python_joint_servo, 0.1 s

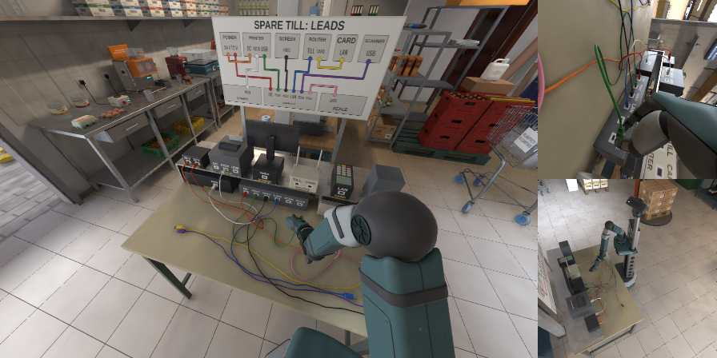R joints -42 35 129 -47 -68, 487 354 90, 83 0 -56, 0 100 0, 0, tips 15 33 124, 17 58 126, 6 38 71. Torso joints 657. Base. Head 32 42. Camera 10 217 766, 63 40 -67, 54 -84 0
arm.servo_j([-0.739, 0.602, 2.257, -0.827, -1.185])
arm.gripper.move(0.000)
arm.move_thumb(0.015, 0.033, 0.124)
arm.move_index(0.017, 0.058, 0.126)
arm.move_middle(0.006, 0.038, 0.071)
torso.move(0.657)
base.move(0.000, 0.000, 0.000)
head.move(0.565, 0.734)

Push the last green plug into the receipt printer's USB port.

arm.servo_j([-0.823, 0.533, 2.242, -0.723, -1.147])
arm.move_thumb(0.018, 0.057, 0.114)
arm.move_index(0.021, 0.032, 0.113)
base.move(0.000, 0.000, -0.001)
